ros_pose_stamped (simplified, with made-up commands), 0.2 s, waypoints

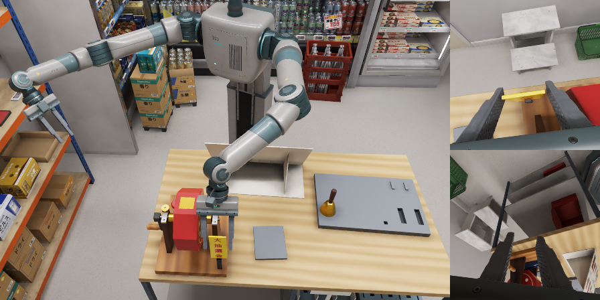R 778 -410 263, 6 57 -82, -98 19 6, 38. L 881 361 201, 42 20 -88, 43 -91 0, 70. Base. Camera 1342 671 1216, -60 -35 -72, -48 88 -3
right_pose: {position: {x: 0.7775, y: -0.4095, z: 0.2631}, orientation: {x: -0.601, y: 0.740, z: 0.211, w: 0.214}}
right_gripper: {position: 0.0377}
left_pose: {position: {x: 0.8814, y: 0.3606, z: 0.2015}, orientation: {x: -0.947, y: -0.211, z: -0.235, w: 0.054}}
left_gripper: {position: 0.0703}
base: {forward: 0.0000, left: 0.0000, turn_left: 0.000}

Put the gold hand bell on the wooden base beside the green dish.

right_pose: {position: {x: 0.7774, y: -0.4093, z: 0.2635}, orientation: {x: -0.602, y: 0.740, z: 0.210, w: 0.214}}
left_pose: {position: {x: 0.8813, y: 0.3605, z: 0.2020}, orientation: {x: -0.947, y: -0.208, z: -0.239, w: 0.050}}
base: {forward: 0.0000, left: 0.0002, turn_left: -0.001}
